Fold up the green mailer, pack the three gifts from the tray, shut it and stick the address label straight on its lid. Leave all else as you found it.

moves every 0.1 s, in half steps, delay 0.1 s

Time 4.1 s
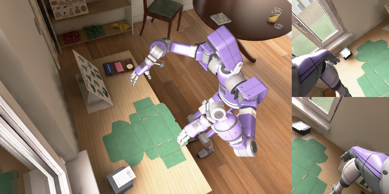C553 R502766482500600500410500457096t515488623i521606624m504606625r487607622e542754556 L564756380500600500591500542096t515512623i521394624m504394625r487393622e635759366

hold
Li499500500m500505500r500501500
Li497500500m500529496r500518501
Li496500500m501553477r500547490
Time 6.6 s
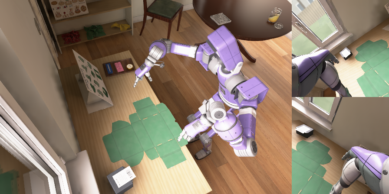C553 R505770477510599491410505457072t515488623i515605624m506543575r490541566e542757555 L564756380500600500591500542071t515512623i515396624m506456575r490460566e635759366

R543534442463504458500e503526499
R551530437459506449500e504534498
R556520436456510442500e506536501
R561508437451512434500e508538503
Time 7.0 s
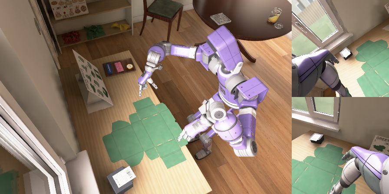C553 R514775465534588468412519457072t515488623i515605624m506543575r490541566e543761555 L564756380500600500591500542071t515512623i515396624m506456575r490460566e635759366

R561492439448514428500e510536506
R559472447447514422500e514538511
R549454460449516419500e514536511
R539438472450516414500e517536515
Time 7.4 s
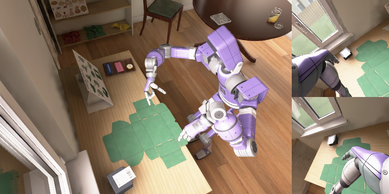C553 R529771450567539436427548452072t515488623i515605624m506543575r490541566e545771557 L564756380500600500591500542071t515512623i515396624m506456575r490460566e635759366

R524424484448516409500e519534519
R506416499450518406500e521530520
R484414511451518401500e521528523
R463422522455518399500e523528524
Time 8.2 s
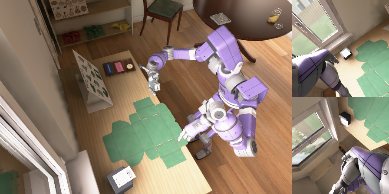C553 R517738455506421438500562421072t515488623i515605624m506543575r490541566e554782566 L564756380500600500591500542071t515512623i515396624m506456575r490460566e635759366

R400536555471518380500e527520524
R406566557474518380500e529518525
R421592552476516384500
R439614549479516383500
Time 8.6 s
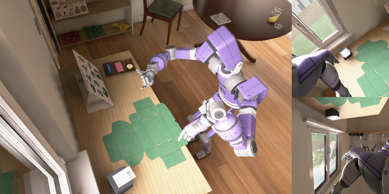C553 R494748467434438458530530409072t515488623i515605624m506543575r490541566e560785571 L564756380500600500591500542071t515512623i515396624m506456575r490460566e635759366

R461626544484514386500e526510523
R485636540487512388500e525506525
R510638532491510390500e524506522
R533634530493508394500e522504521
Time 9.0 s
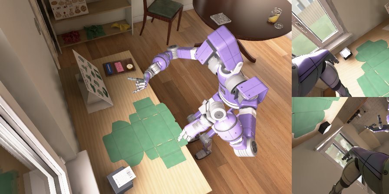C553 R486777477405502470530493405072t515488623i515605624m506543575r490541566e565787576 L564756380500600500591500542071t515512623i515396624m506456575r490460566e635759366

R552624526494506400500e522502521
R566612522496506408500e520500517
R577594517499504415500e518500516
R584580517502502421500e515498514
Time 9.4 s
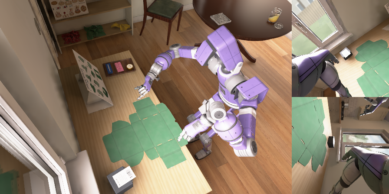C553 R499804482426562473513474404072t515488623i515605624m506543575r490541566e570787580 L564756380500600500591500542071t515512623i515396624m506456575r490460566e635759366

R587566516502500426500e515498514
R585550515502500436500e513498513
R579538514503498443500e510498511
R571528511503498450500e509498508
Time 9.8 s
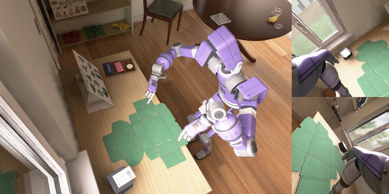C553 R518818485465590474499472404072t515488623i515605624m506543575r490541566e573787583 L564756380500600500591500543071t515512623i515396624m506456575r490460566e635759366

R560518509503498457500e506498506
R549514509504498467500e505498503
R536508506503498476500e505500503
R523504505501498484500
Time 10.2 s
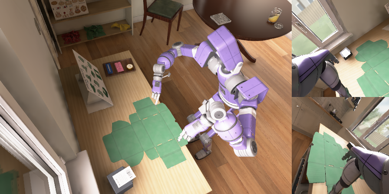C553 R530822487490596476493475404072t515488623i515605624m506543575r490541566e574786584 L564756380500600500591500542071t515512623i515396624m506456575r490460566e635759366

R512504503
hold
R500498500500500500500
hold
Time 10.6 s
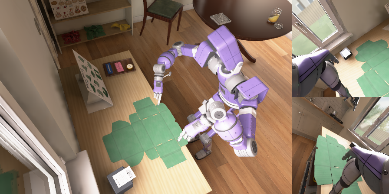C553 R533823488498597476492476403072t515488623i515605624m506543575r490541566e574786584 L564756380500600500591500542071t515512623i515396624m506456575r490460566e635759366

hold
R497502498t500505501i500491501 L501528510501514503500t500495501i500505501e533506492
R493504496t500510501i500485501 L504554519500526507500t500490501i500511501e558518489
R496506495t500512501i500485496 L508568521500532507500t500488501i500512500e567530490
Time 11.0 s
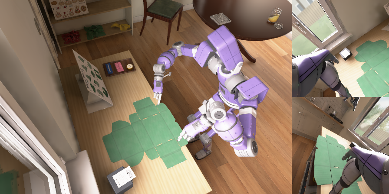C553 R533823488498597476492476403065t515491624i515599625m506543575r490541566e574787584 L564760381499600500593501537066t515509624i515400626m506456575r490460566e641760365

R499508497t500511499i500487489 L507570523502534508500t500489499e561534496
R500512500t500511494i501489484 L504568524502534508500t500489494i500508490e554540501
R500512500t500512486i500496492 L504566524502532508500t500488486i500512483e552536504
R498512499t501511487i500499498 L507568523502532508500t501488490i500508494
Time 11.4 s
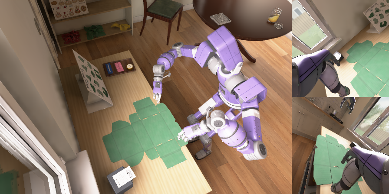C553 R533824487498597476492476403043t515505623i516581614m506543575r490541566e574788583 L565772386494600501598506517046t515495623i515413623m506456575r490460566e650766364

R498510499t500508499i500494498m500500499r500500499 L507568523501532510500t500488497i501509499m500500498r500500498
R500512500t499498501i500498497m500501500 L509568524500532507500t500499495i500501496m500501500r500500499
R500512500t500502494i501498496 L507566523500532507500t500498496i500502497m500500499
R500512500t500500492i500500498 L507568523502534508500t500492495i500506498m500500497r500500498
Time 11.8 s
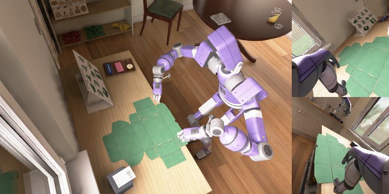C553 R532827487498597476492476403031t515514614i516577609m506544574r490541566e575789583 L566788391488599504599512491027t516483611i516424612m506457574r490460565e663771366

R501510498t500502494r500500501 L508568521502534508500t500500496i500500496m500500501r500500501
R499510497t499500501i500497500 L510568522502532508500t499500500i500501498m500500501r500500501
R498510499t500505501i501494499m500500497r500500498 L510568522500532507500t501491496i502510493m500500499r500500499
R497510501t501501499i500501500m500499500r500499500 L510570522500532507500t500502499i500498499m500500501r500500501
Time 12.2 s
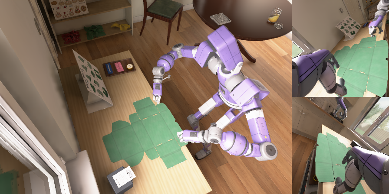C553 R532829487498597476492476403029t516516607i516576607m506544575r490541566e575790582 L567800395484598508594518471024t516481608i516426609m506457574r490460565e668773367

R500512500i500503500 L510568522502532508500
R501512498m500500501r500500501 L510568522502530508500
R501512498 L508566521500526507500t500503500
R500510500 L504570517500516504500
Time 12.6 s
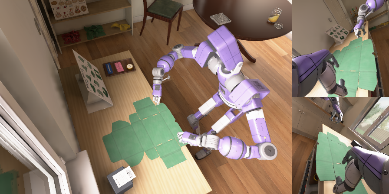C553 R532831487498597476492476403028t517517607i516576607m506543574r490540566e575791582 L569816401480597513583524449027t516482607i516424608m506457575r490460566e670780370

R500510500 L501570510
R498512499 L499572506
R498512499 L496566502
R500506500501500498500 L497542501
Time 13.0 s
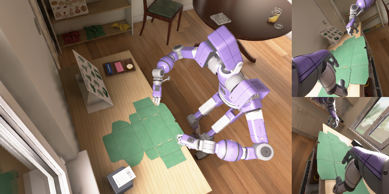C553 R532833486498597476492476403028t517517607i516577607m506544574r490540566e576792581 L570829403480597514580525445027t516482606i516424608m506457575r490460566e670785372

L500516500
hold
hold
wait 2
R499518502 L499518502
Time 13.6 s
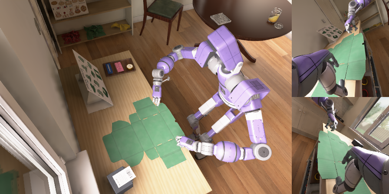C553 R532834486498597476492476403028t517517607i516577607m506544574r490540566e576792581 L569834403480597514580525445027t516482606i516424608m506457575r490460566e670787373

R499536502 L500534504
R500536500 L500534504
R498522499 L499522502
R500514500 L500516500
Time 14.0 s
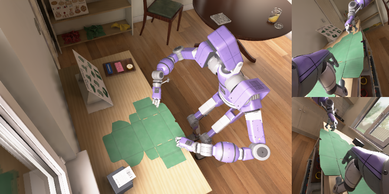C553 R532839487499597476491476403028t517517607i516577607m506544574r490540566e577795580 L569839404480597514580525445027t516482606i516424608m506457575r490460566e669790375

R500512500 L500514500
R500510500 L500510500
hold
R500502500
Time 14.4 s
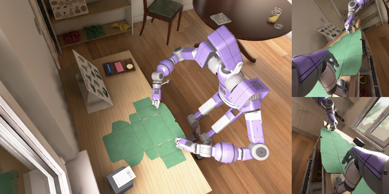C553 R532842487498597476492476403028t517517606i516577607m506544574r490540566e577796579 L569842404480597514580525445027t516482606i516424608m506457575r490460566e669791375

hold
Rt499500500
R500506500 L500504500
R500508500 L500508500
L500508500500502500500
R498508499
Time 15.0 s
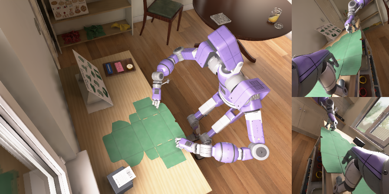C553 R532842487498597477491476403027t516518606i516577607m506544574r490540566e577796579 L569842404480597514580524445026t516482606i516424608m506457575r490460566e669791375

R498508499
hold
Lt501502501
R501506494 L496506507
R505504489 L493504512
R508502479t500499501 L489504521
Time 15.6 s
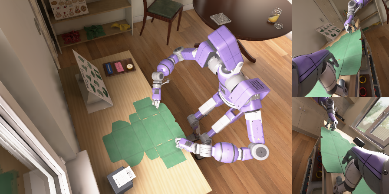C553 R532842487498597477491477403027t516518606i516577607m506544574r490540566e577796579 L569842404480597513580524444027t516483607i516424608m506457575r490460566e669791375

R510502476 L488502523
R509494482 L492496521
R505486492 L495486511
R505478492 L495478511
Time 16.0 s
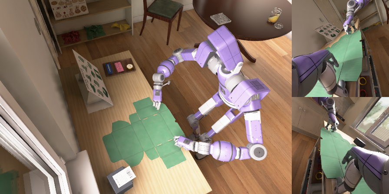C553 R533842483498597477492477403029t515516607i516577607m506544574r490540566e577797578 L567842407481597513579523444029t516484607i516424608m506457575r490460566e667793376

R506474490 L495472511t501498499
R508470486 L495470516t502497498
R509468482t504503498 L493468519t502496498
R512464477t504504498 L489466526t503496498
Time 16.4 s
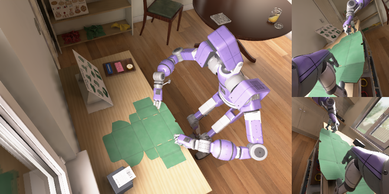C553 R534836482498597477492477403031t513515608i516577607m506544574r490540566e575795578 L567836408480597513579524444030t514485607i516424608m506457575r490460566e666791375

R515464469498502499500t505505497 L485464531502498501500t504496498
R520466461498508499500 L480466539503490499500t504496498
R521474454498518499500 L479474546503482499500
R521486452498528499500t504501499 L477486549502472501500t503498499
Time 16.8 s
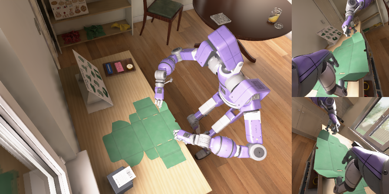C553 R537827476497597477489477403026t516520605i516577607m506544574r490540566e573796575 L564827414480597512582523447025t516481606i516424608m506457575r490460566e663792375

R521494452498534499500t503499500 L477494549502466501500t502500500
R520506453498536499500t502497501 L479506546502464501500t502502501e479550534
R518516457500538500500 L480516544500464500500t501504502
R517526461500538500500t500495502 L483526539500462500500t500506502
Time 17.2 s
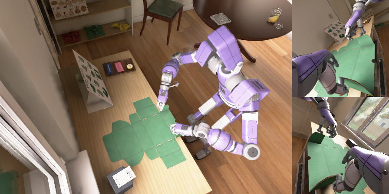C553 R540826467492597478466476409024t519521605i516577607m506544574r490540566e575806566 L560826423478597508592524467023t518478605i516424608m506457575r490460566e658801381

R513524464497536501500t499496501 L482524536501464503500t500504501
R514530466499530502500 L484530533501470503500
R514536471499520502500t499498500 L486534529499480502500t500502500
R513542475500510500500t499499500 L489542526t499501500
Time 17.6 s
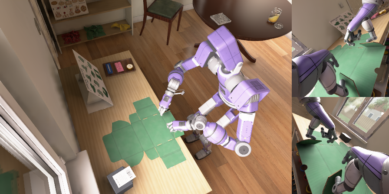C553 R542831461488597480448476418029t518517607i516577607m506544574r490540566e581814558 L556831429476597503596524487028t518483607i516424608m506457575r490460566e655810390

R510542480 L492542521500496500500
R505528489t499500500 L495528511t499500500
R502510497t499500500 L498510503t499500500
R494480510 L504480490
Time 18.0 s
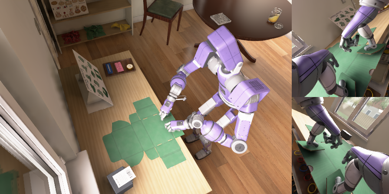C553 R544838457487597480444476420029t517516607i516577607m506544574r490540566e586818554 L555838433476597502597524492028t517484607i516424608m506457575r490460566e655815397

R489456521 L509456478
R484446533 L516446467t499499500
R482448536t500501500 L519448462
R481452538 L519452462t500499500
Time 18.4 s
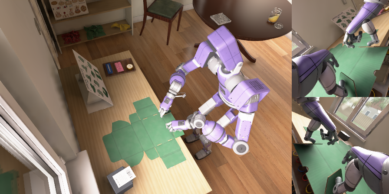C553 R542830462487597480445476420029t516516607i516577607m506544574r490540566e582814559 L557830428476597502597524492028t515483607i516424608m506457575r490460566e656811391

R483454534 L517456466
R488456528 L511456474
R484458518500498500500 L503456476500502500500
R454474509500488500500 L479474458498512499500
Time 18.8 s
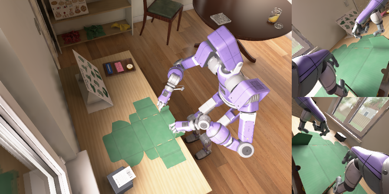C553 R539821468487597480445476420028t516517607i516577607m506544574r490540566e579811562 L560821422476597502597525492027t516482607i516424608m506457575r490460566e658806386

R419492501500476500500 L452494437498524499500
R397504499500470500500 L435504419500530500500
R393508497500470500500 L433508418502530501500
R399514496500470500500 L434514424502530501500
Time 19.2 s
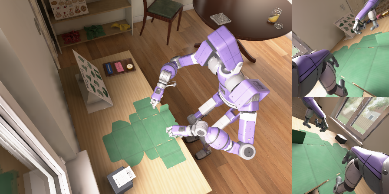C553 R525818469489597479456476413028t516517607i516577607m506544574r490540566e569803563 L552818411477597505595524478027t516482607i516424608m506457575r490460566e653799379

R400520494500470500500 L433522430500530500500
R402530491500470500500 L432528432500530500500
R401536488499470502500 L429534432500530500500
R406540488499474502500 L432540434499528502500
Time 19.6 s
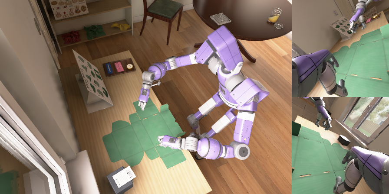C553 R505822467495597477476477406028t516517607i516577607m506544574r490540566e559798555 L538822396479597510588524459027t516482607i516424608m506457575r490460566e641794378

R410542489499478502500 L435544441499524502500
R431564490500486500500 L450564455499514502500
R459584491502494501500 L466582474
R483566497 L486564489498500499500
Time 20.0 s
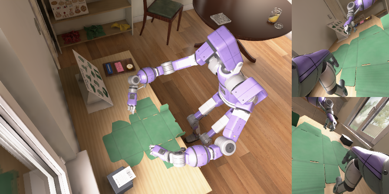C553 R487831464499597475491475404028t516517607i516577607m506544574r490540566e550793536 L525832385480597515579525445027t516482607i516424608m506457575r490460566e622792384

L496526495
R499504502
hold
hold
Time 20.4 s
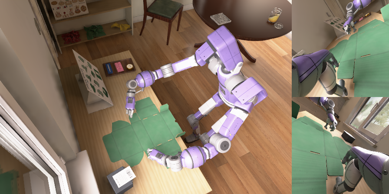C553 R485840464498597476492476403028t516517607i516577607m506544574r490540566e550793531 L523840383480597514579525444027t516482607i516424608m506457575r490460566e617792387

hold
R501510498 L499510502
R501518494 L497518505
R507516485 L492516514
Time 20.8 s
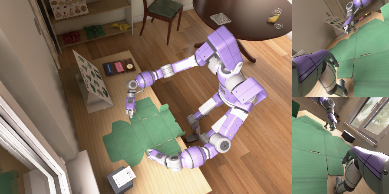C553 R485842463498597476492476403028t516517607i516577607m506544574r490540566e550794531 L523842384480597514579524444027t516482607i516424608m506457575r490460566e617793388

R509504478 L490504520
R509496482 L491494518
R505486489 L496486510t501500500
R505478489 L495478508
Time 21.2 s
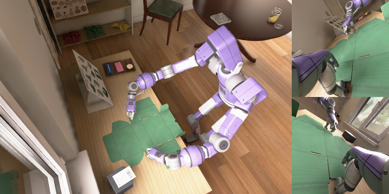C553 R486841461498597477492477403030t514516607i516577607m506544574r490540566e550794530 L522841386480597514580524444029t514484607i516424608m506457575r490460566e617793388

R506474487 L495474511t503498499
R508470484t503503498 L492470516
R510466480 L490466520t504498498
R511464474t504504498 L486464527t504497498
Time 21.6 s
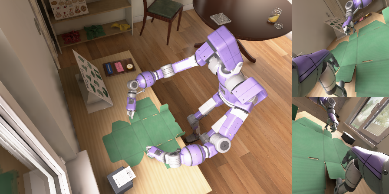C553 R487836460498597477492477403030t514516607i516577607m506544574r490540566e550794531 L521836387480597513580524444029t514484607i516424608m506457575r490460566e617792387

R516466467498502499500t505503498 L484464533t504497498
R518470459498510499500 L481470538500492500500
R519476455498518499500t504502499 L478476543500482500500t504498499
R519486451500526500500 L474486545500472500500e512508500
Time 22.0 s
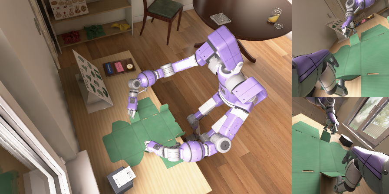C553 R489827454497597476488476404025t516520605i516577607m506544574r490540566e549793532 L518827392480597512581524447025t517481606i516424608m506457575r490460566e617791387

R519496451500534500500t503499500 L474494545502466501500t502501500
R518506452498536499500t502497501 L475506543502462501500t501502501
R516518456498538499500t501496501 L476518542502462501500t500503501
R515528460500538500500t500495501 L478528538500464500500t499504501
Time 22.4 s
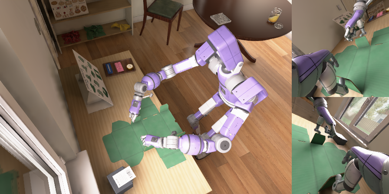C553 R493826444491597478463477410025t519520605i516577607m506544574r490540566e553797530 L513826402477597507593524471024t519480605i516424608m506457575r490460566e618794388

R514532462499536502500t499496501 L481532535500464500500t498504501
R514530466499528502500t498498500 L483528532501472503500
R513536468499520502500t498498500 L486536529501480503500t499502500
R509540475t498499500 L488542523
